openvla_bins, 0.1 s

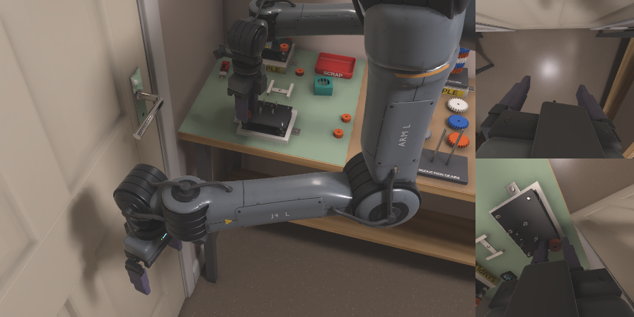R 22 -117 1197, 0 69 72, -54 61 -58, 31. L -145 195 893, 0 69 72, 47 -64 61, 94. Base. Camera 852, 0 -69 -72

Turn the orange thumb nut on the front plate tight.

128 128 128 128 126 126 53 128 128 128 128 128 128 255 128 128 128
